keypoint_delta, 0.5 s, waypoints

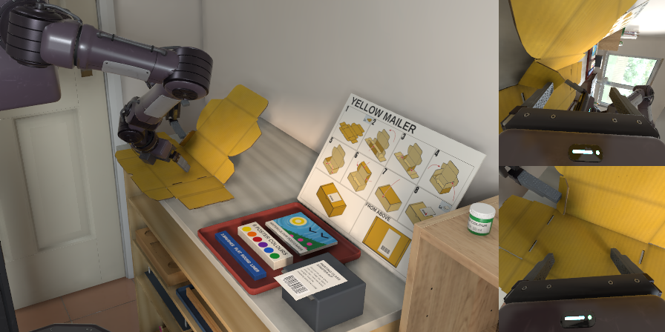R -226 730 1527, 35 75 56, 85 0 -53, 110. L -193 640 1634, 46 31 -83, 15 -95 -28, 110. Base. Camera 748, 0 44 90, 100 0 0

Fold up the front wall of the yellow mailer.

R522480520509523469472527462 L386498539535548538530473516 B500500500
